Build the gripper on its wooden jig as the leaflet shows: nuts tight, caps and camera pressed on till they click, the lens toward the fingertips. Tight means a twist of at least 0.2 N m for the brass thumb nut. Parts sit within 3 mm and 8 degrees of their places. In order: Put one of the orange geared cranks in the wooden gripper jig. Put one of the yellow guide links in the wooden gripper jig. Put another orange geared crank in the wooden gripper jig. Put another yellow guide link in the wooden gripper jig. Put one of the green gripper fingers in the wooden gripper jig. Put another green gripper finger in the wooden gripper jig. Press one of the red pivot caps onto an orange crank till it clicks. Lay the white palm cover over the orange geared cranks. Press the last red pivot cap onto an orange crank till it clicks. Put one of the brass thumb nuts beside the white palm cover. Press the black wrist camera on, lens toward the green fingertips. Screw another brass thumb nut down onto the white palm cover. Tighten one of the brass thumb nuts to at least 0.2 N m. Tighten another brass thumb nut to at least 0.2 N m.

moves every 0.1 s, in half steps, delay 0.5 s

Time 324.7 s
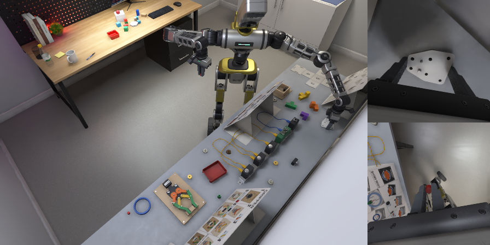C551 R512744541500600500422500563012e467706594 L724828501500600499458499409087e704743564

L500488500
L500472500
L500448500e513470512
L500424500
L500404500
L501394502
L501390502
L500390500
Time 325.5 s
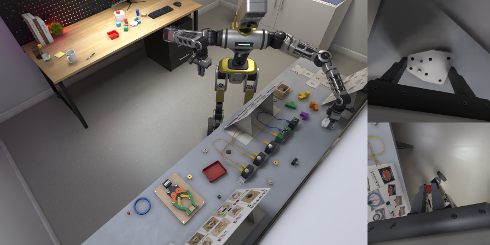C551 R512744541500600500422500563012e467706594 L724822501500600499458499409087e706739566

L499390498
L500390500
L500390500e495466493
L500390500e492464486
L499390498
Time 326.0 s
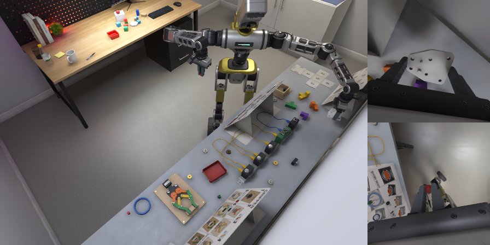C551 R512744541500600500422500563012e467706594 L724797501500600499458499409087e710731572

L494400500
L478418504
L457440510
L427464517
L401486522
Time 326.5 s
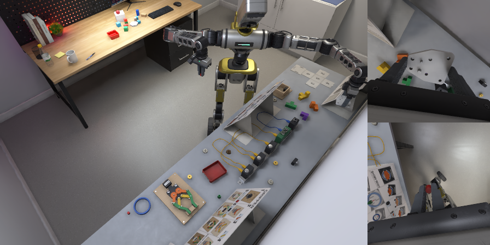C551 R512744541500600500422500563012e467706594 L724763501500600499458499409087e708723571

L383496525
L374500528
L369502528e499496498
L371502527e495490491
L371502527e488488481
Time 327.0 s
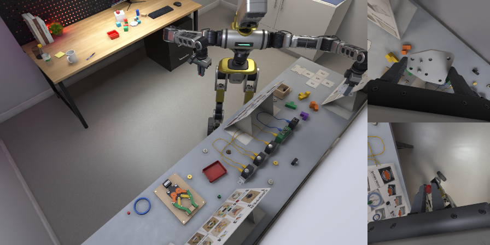C551 R512744541500600500422500563012e467706594 L709749504501600499458499409087e709721572

L369502528e479484467
L368500529e475480462
L369500528e465476453
L369502528e456474446
L369502528e448472443
